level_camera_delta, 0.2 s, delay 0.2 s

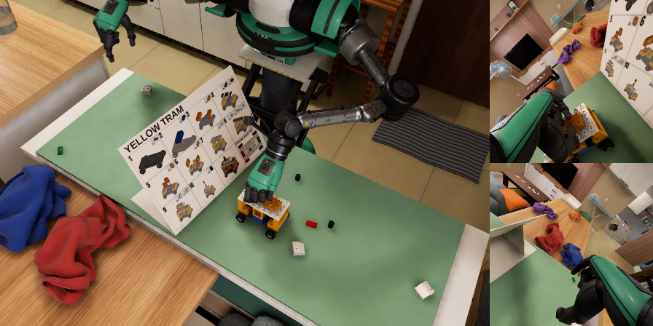R -344 682 945, 0 100 0, -52 0 -85, 47, tips 15 4 124, 15 89 125, 6 43 74, -10 40 66, -21 39 59. L 34 906 605, -2 100 -2, 54 3 84, 3, tips 17 -34 103, 18 -62 105, 6 -43 73, -10 -40 65, -22 -39 58. Base. Camera 1017, 0 78 62, 100 0 0

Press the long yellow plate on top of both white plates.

R499501496500500500499t500500500i499500500m500500500r500500500l500500500 L502506499502500498497t501497501i501505500m500500497r500500497l501500497 B500500500
